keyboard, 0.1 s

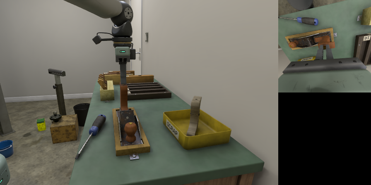R -58 136 588, 0 100 0, -10 0 100, 9. Camera 287, 0 30 95, 100 0 0

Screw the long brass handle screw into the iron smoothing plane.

> e12 x9
